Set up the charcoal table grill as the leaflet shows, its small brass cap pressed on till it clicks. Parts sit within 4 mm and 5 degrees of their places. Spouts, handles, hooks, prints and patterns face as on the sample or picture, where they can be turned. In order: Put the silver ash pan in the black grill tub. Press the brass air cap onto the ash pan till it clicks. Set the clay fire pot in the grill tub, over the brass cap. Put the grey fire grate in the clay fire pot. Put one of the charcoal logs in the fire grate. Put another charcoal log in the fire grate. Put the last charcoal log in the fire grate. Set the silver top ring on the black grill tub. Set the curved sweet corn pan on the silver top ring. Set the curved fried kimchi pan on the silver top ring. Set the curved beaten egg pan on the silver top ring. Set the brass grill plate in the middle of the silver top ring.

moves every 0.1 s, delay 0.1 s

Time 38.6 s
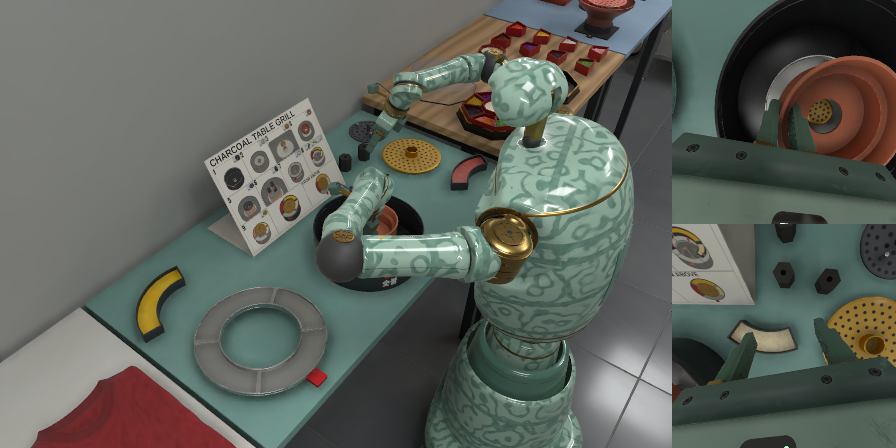C542 R531747621464592517543500590072e614700647 L513758530479595524570497571013e507691448

L501497500502500499500
L501498500
L501499500501500499500
hold
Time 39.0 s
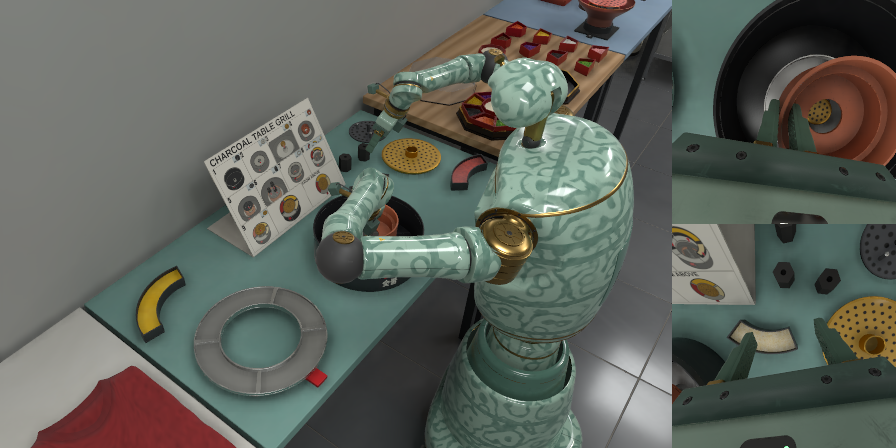C542 R531746621464592517543500590072e614700647 L513758530480595525570496571013e507691447

L501500500501500499500
L500502500
L499506500501500498500
L500509501
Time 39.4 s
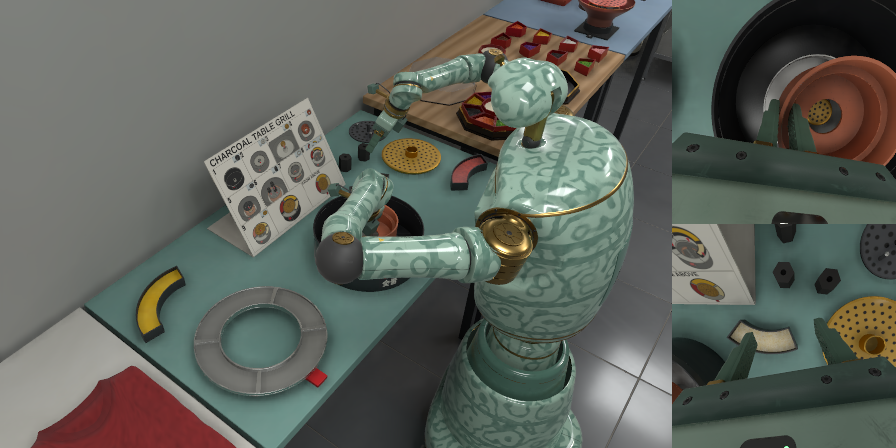C542 R531746621464592517543500590072e614700647 L513759530480595525570496571013e506693447

L500509500502501499500
L501509500
L501508500
L501508500
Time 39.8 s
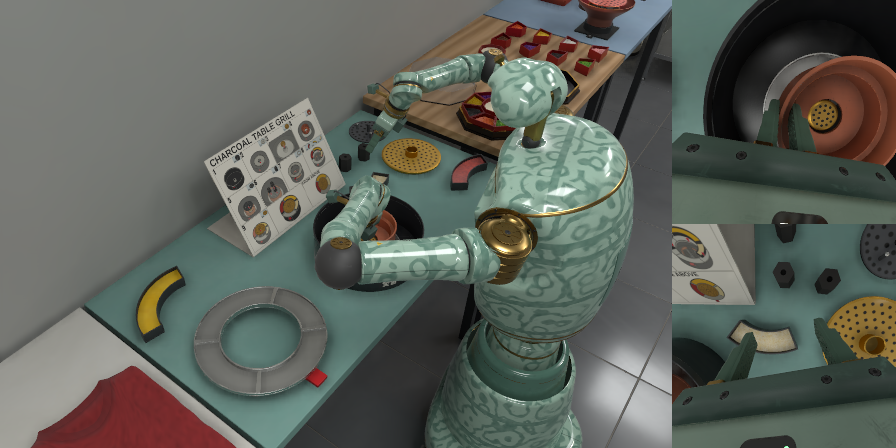C542 R531746621464592517543500590072e614700647 L513765530481595526571494571013e506696447

L501509500
L501508500
L501507499
L501507499
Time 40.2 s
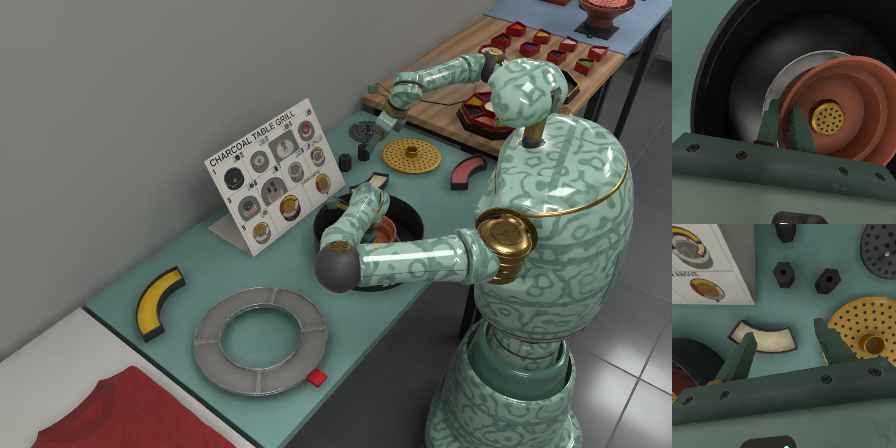C542 R531746621464592517543500590072e614700647 L513769530481595526571494571013e506699448

L501504500
L501502500
hold
hold
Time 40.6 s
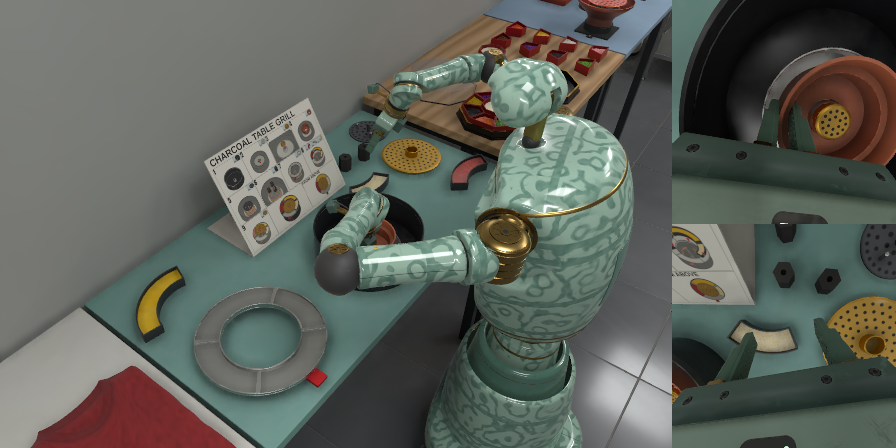C542 R531746621464592517543500590072e614700647 L513772530482595526571494571013e506700448

L501500500500499500521
hold
hold
hold
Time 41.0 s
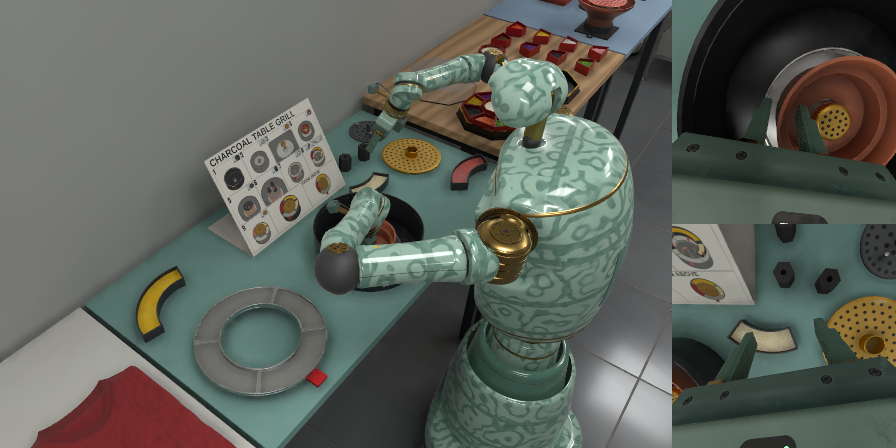C542 R531746621464592517543500590072e614700647 L513772530481595526570495571034e506700449

hold
hold
R500501507500502500500 L501495500
R500503516500504500500 L501490500
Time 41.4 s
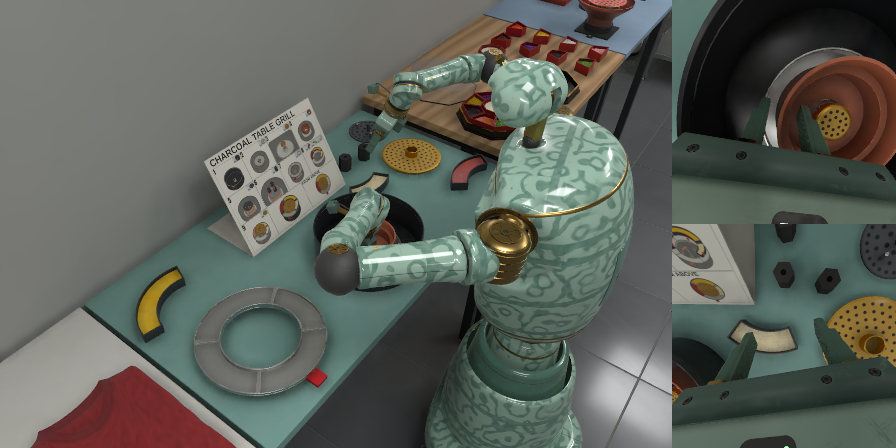C542 R531746621464592517543500590072e614700647 L513772530481595526570494571034e506700448

R501507529500506501500 L501482500
R501510540501508501500 L500476499e502483497
R500511547501510501500 L497472497
R500512550501511501462 L493471493500498500500
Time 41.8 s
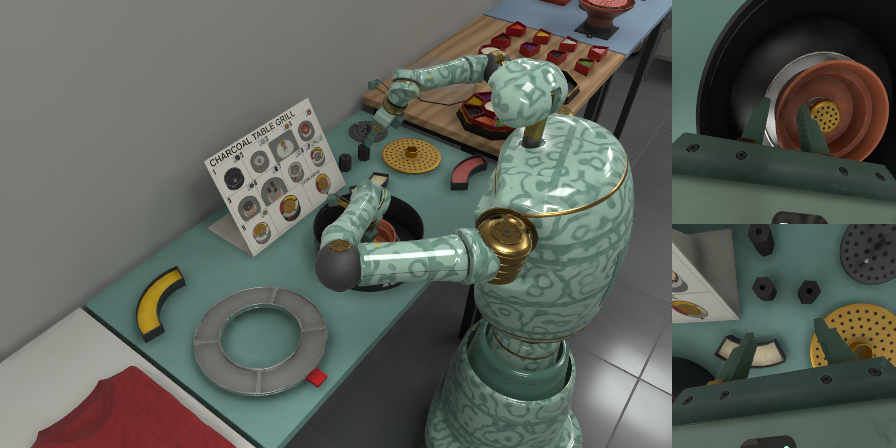C542 R531750636466592521553500585072e619702648 L512763530481595526570495571034e507693446

R500513550501511501500 L485471485500494501500
R500512550501511501500 L476472477500491501500
R501511551501511501500 L469474471500489501500
R500512550501511501500 L465477467500487502500
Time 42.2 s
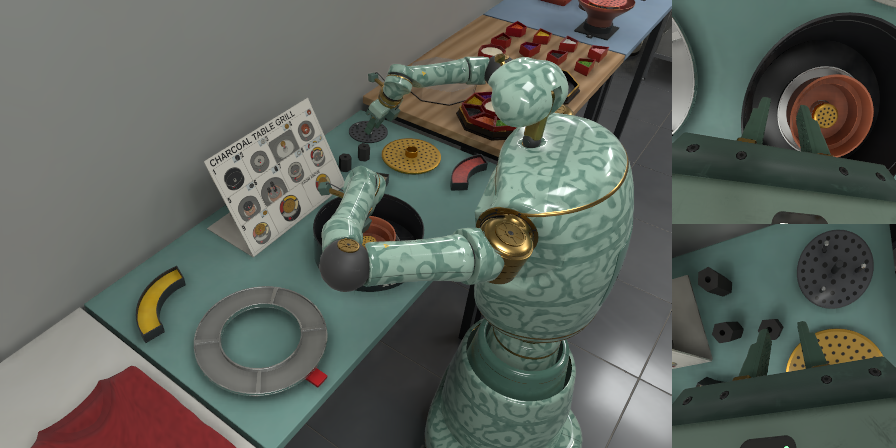C542 R531756658469591527566501575034e620705648 L504750522478594524562495578034e511688435

R500512548501510500500 L464481466500487502500
R500510544501509500500 L463485465500487502500
R500507532501507501500 L462490464499487502500
R500504520501505501500 L462494464499487502500e511498481
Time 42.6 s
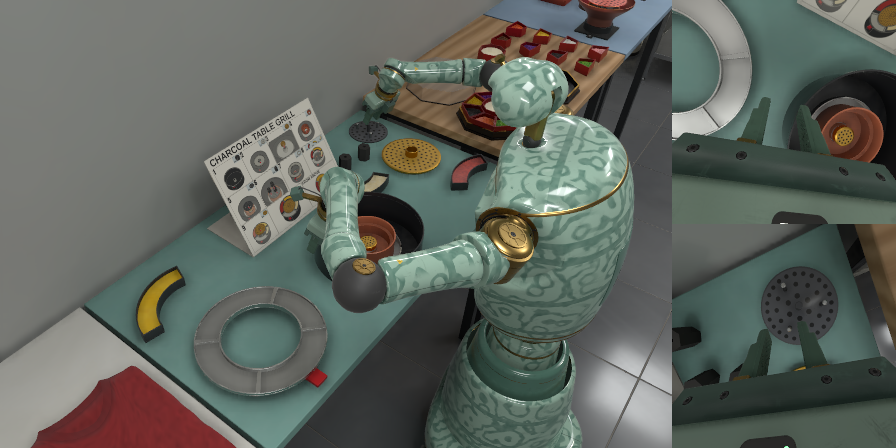C542 R531761677473591531576500565034e618707647 L490743509472594520548496588034e515688426

R500501509 L463498465499488502500
L464502465499488502500
R500499500 L465506466499488502500
L466508468499489502500
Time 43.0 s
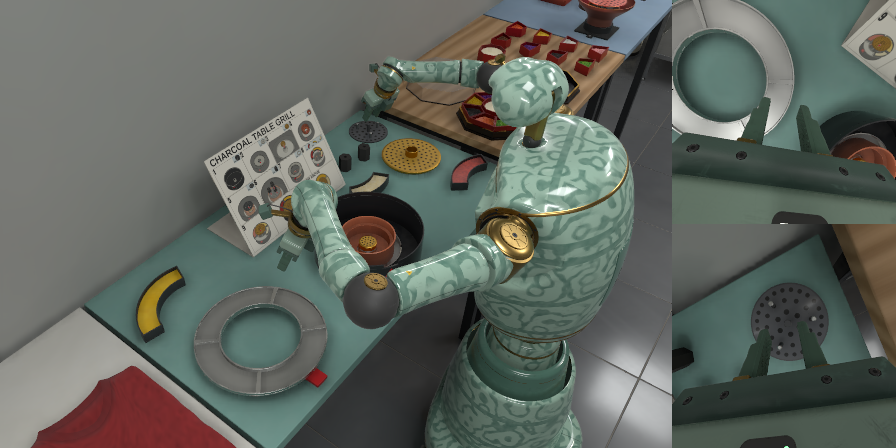C542 R531762682473591533578500562034e616708647 L473742493466593513531497595034e519689419

L469508471499490503500
L473508473499491502500
L480506480500493501500
L487504488500495501500
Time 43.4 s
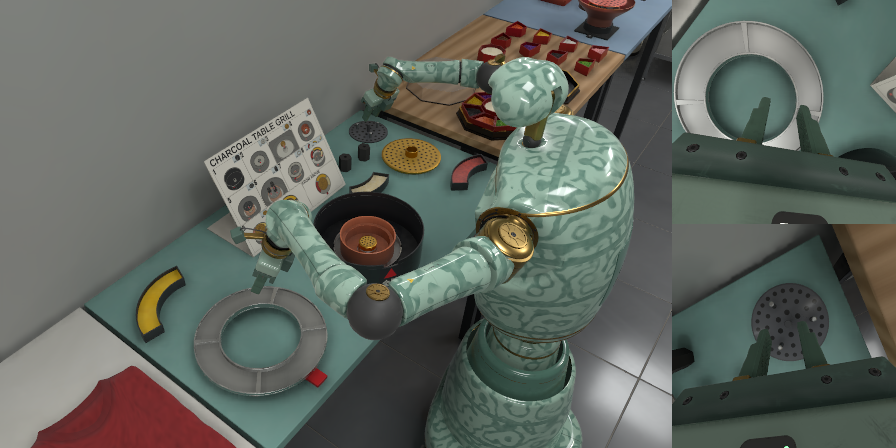C542 R531762682473590533578500562034e616708647 L459746480463593507515499599034e521691416

L495502495
hold
L501499500
hold
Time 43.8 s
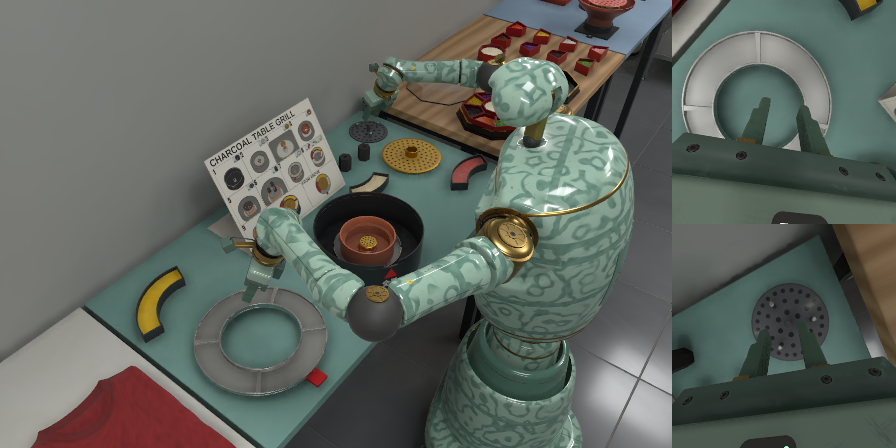C542 R531762682473590533578500562034e616708647 L456747477462592505511499599034e521692416

R500500500
R500503502500501500500
R499507503
R499512505 L500499500
R499516506501501500500
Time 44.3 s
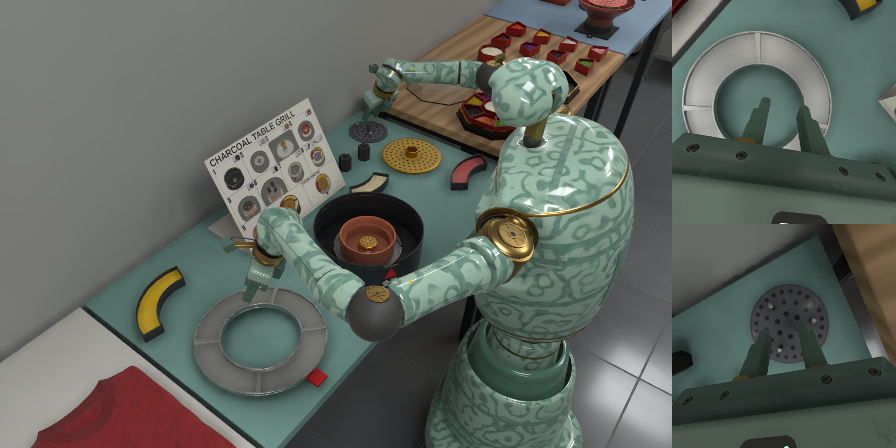C542 R531764683474590533579500561034e615709647 L456747477462592505511499599034e521692416

R498517505
R499516503
R500514501
R501512500
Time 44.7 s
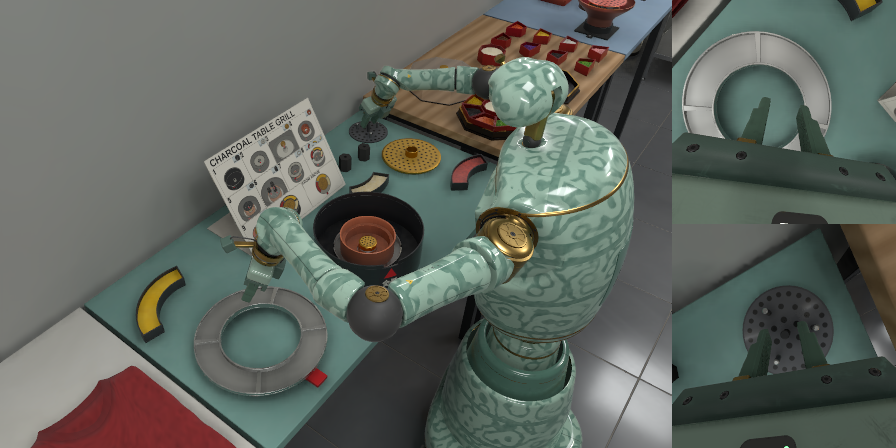C542 R530772685474590534580500561034e613713645 L456747477462592505511499599034e521692416

R501508499
R500505499
hold
R501500500
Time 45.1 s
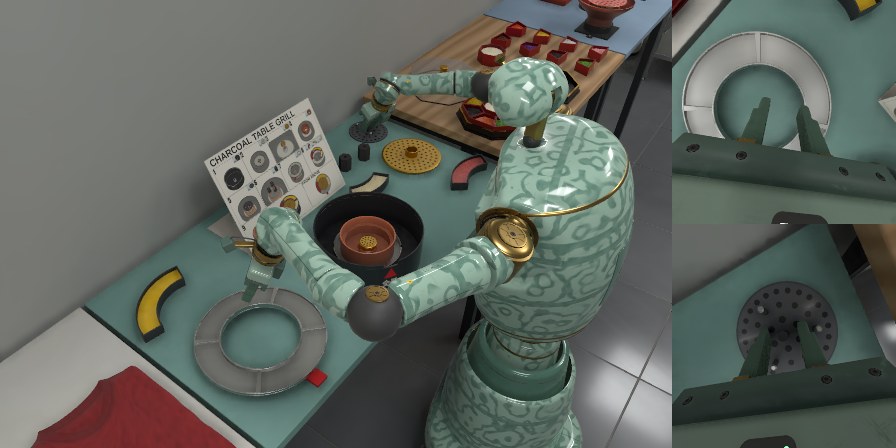C542 R530775685474590534579500561034e613714645 L456747477462592505511499599034e521692416

R501499500500500500466
hold
hold
hold
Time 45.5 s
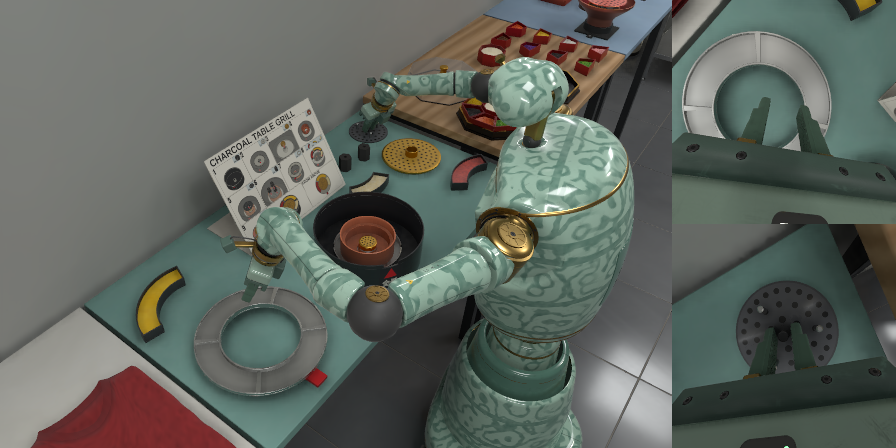C542 R530776685474590534579500561011e613714645 L456747477462592505511499599034e521692416

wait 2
R501495500
R501490500
R500480499
R500472496
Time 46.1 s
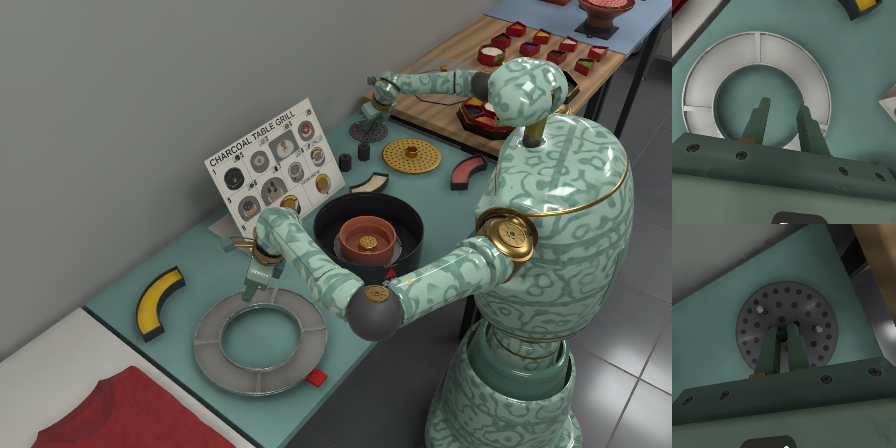C542 R530774685474590534580500561011e613714645 L455747477462592505511499599034e521692416

R500467486500497501500
R500469475500493501500
R499471464500490500500
R498474455500487500500
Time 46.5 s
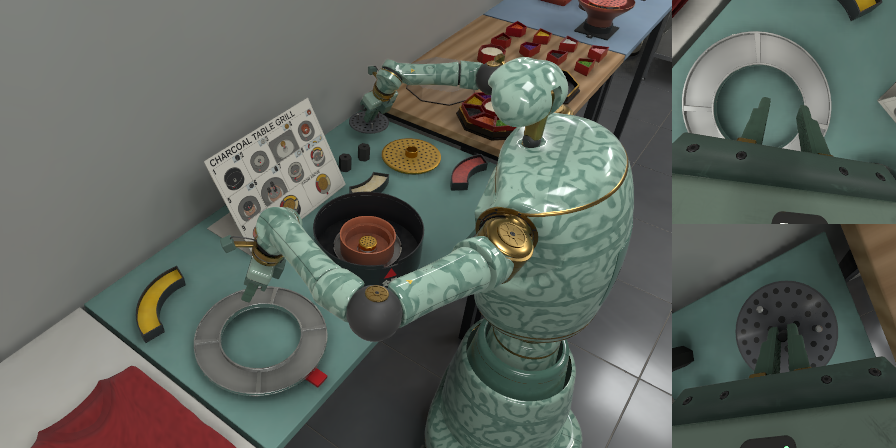C542 R530762679472590533576500565011e617708647 L455747477462592505511499599034e521692416

R498476449500486500500e508487503
R499477448500486500500
R499479447500486500500
R499480446500486500500
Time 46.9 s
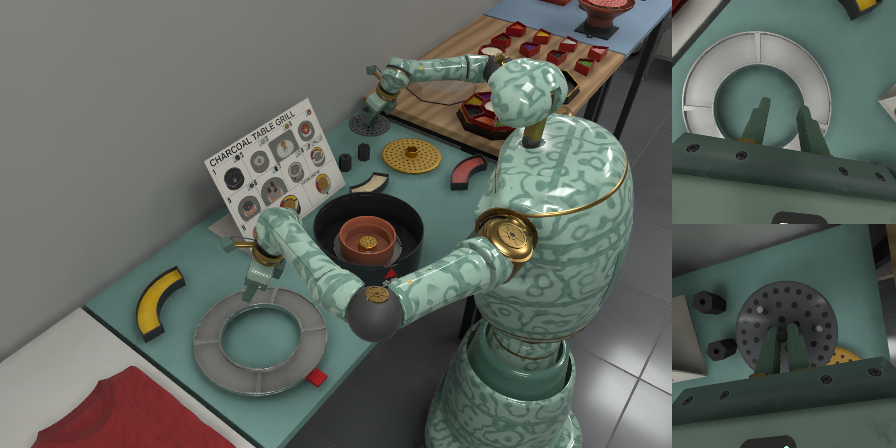C542 R529751655466590526560500580011e620702648 L455747477462592505511499599034e520693416

R499482445500486500500
R498484445500485500500
R498486444499485500500
R499488444499486501500
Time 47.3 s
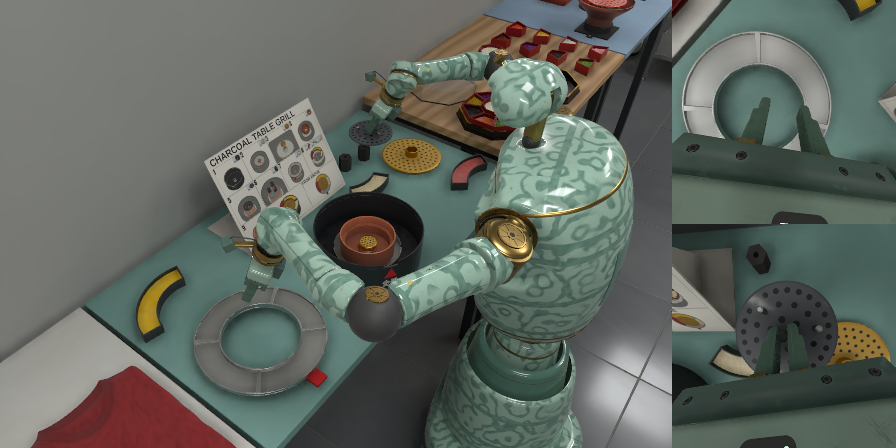C542 R528744632461590518541499591011e616700647 L455747477462592505511499599034e520693416

R499491444500486501500
R499494444500486500500
R499498445500486500500
R499500446500486500500e475497490
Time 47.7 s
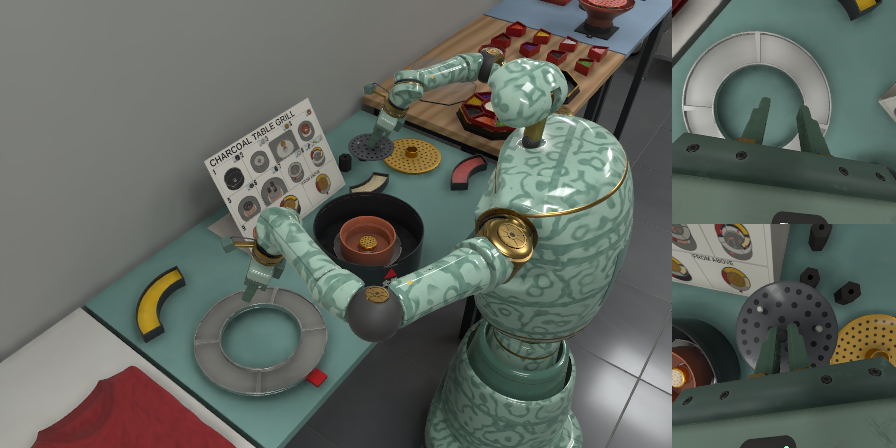C542 R527742607458590510521499598011e607699644 L455747477462592505511499599034e520693416

R500502447499487500500e474498488
R500503448499487500500e473500486
R500505449500487500500
R500506450500487501500
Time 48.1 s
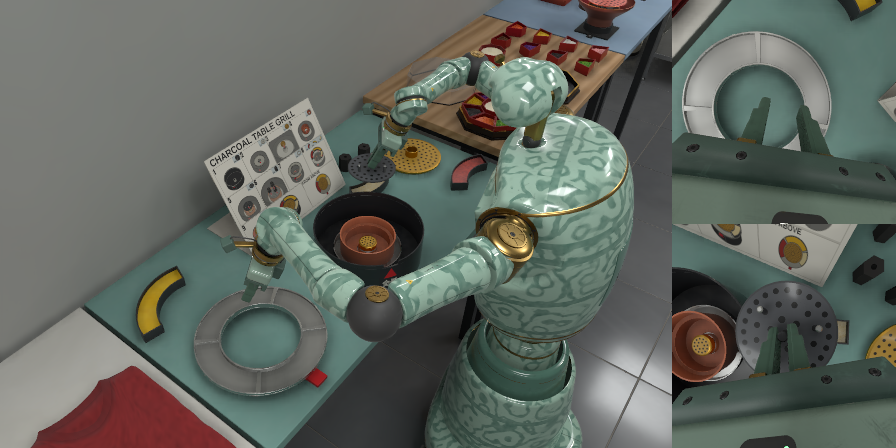C542 R527743587457590502503499600011e598698640 L456747477462592505511499599034e521692416

R500507451499488501500
R500507452499488500500
R500508454500488500500
R500509455500488500500
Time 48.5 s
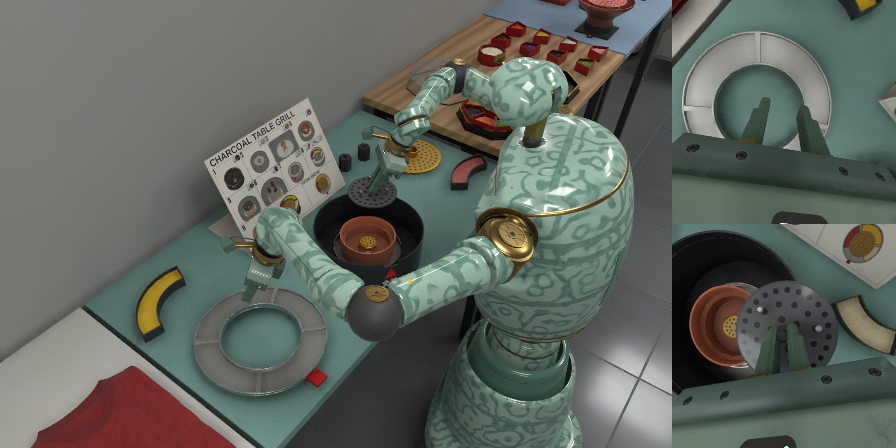C542 R526748563458590493482499598011e582701629 L455747477462592505511499599034e521692416

R501509457500489500500
R501508462500490501500
R500506472499493501500
R500503482499495500500
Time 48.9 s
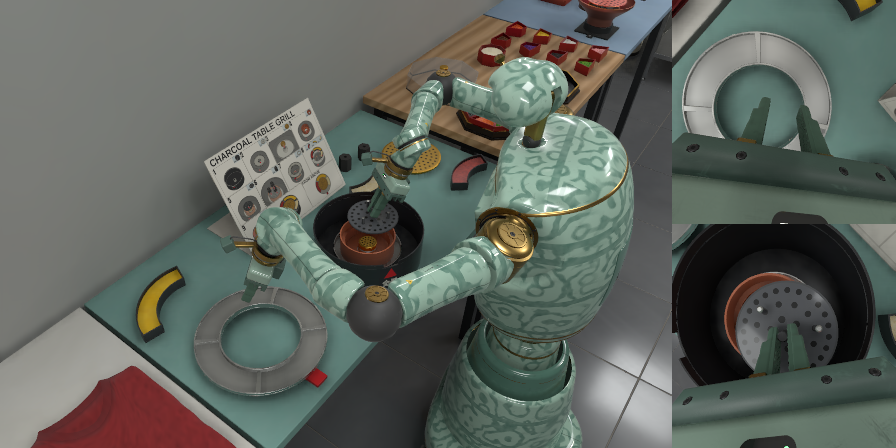C542 R526753545459590487467499594011e574704619 L455747476462592505511499599034e521692416

R501500492
hold
R501498500
hold
hold
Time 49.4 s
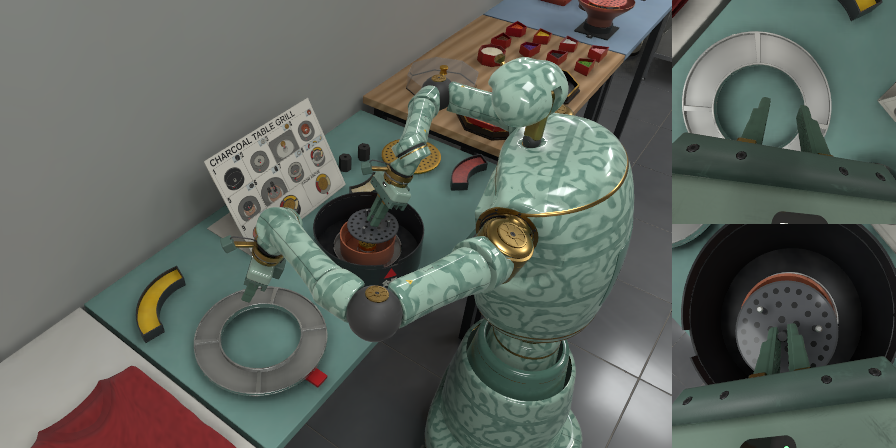C542 R526754542460590485464499593011e573705618 L455747477462592505511499599034e521692416

R500500499
R498502499
R496504499500501501500
R495507498
R496508498
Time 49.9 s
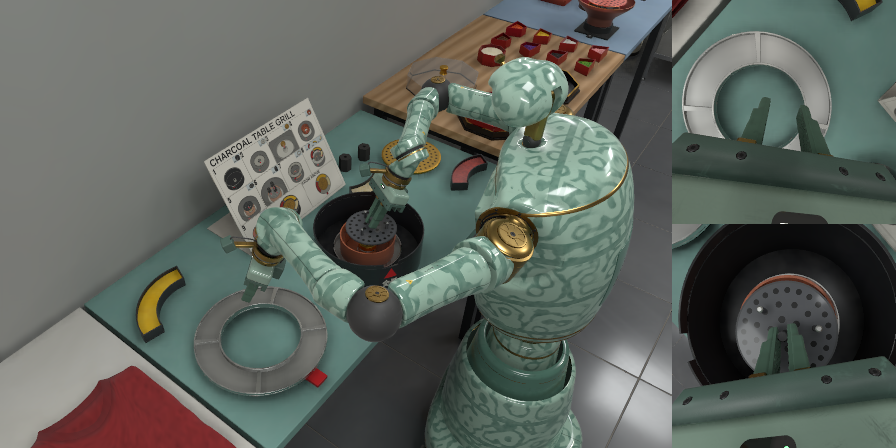C542 R525755541460590485464499593011e572706617 L455747477462592505511499599034e521692416

R498507499500501500500
R500507500
R501507500
R501507499
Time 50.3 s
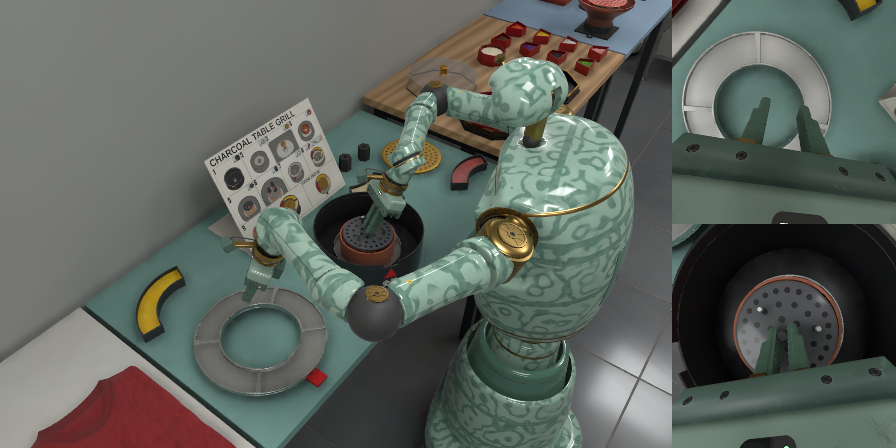C542 R523760541459590486466499594011e572708616 L455747477462592505511499599034e521692416

R501506499
R501506500
R501505500
R501503500
